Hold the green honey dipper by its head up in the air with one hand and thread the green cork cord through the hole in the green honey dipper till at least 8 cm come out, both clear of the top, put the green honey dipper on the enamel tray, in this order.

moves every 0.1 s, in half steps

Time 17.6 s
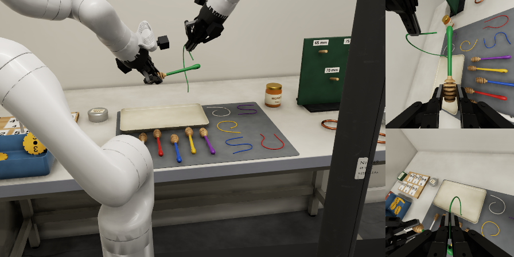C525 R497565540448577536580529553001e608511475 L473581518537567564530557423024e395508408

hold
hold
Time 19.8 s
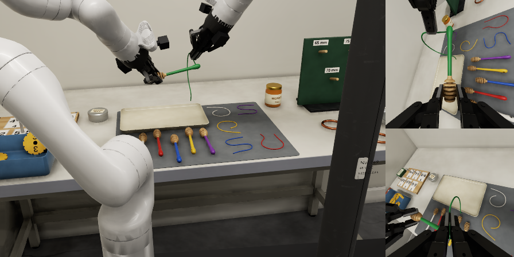C525 R501570533448577536580529553001e614506472 L473581518537567564530557423024e395508408

R511516475
R506510485
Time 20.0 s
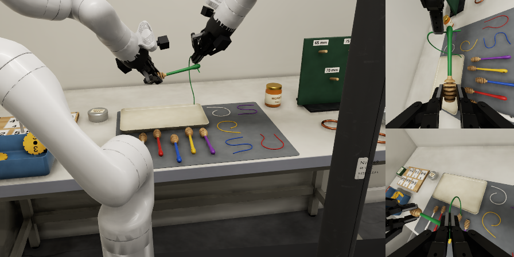C525 R502572530448577536580529553001e616504470 L473581518537567564530557423024e395508408

R502502494
hold
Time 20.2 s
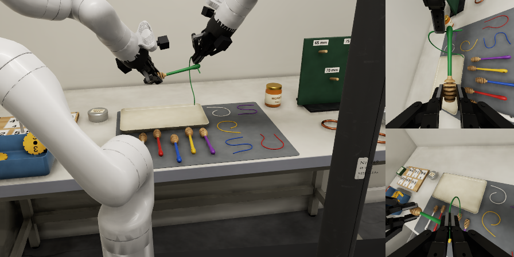C525 R502572529448577537580529553001e616504470 L473581518537567564530557423024e395508408

hold
hold
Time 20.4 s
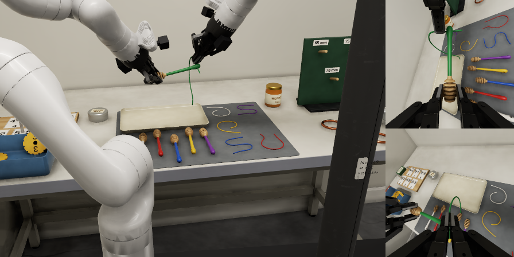C525 R502572529448577536580529553001e616504470 L473581518537567564530557423024e395508408

R500500500
hold
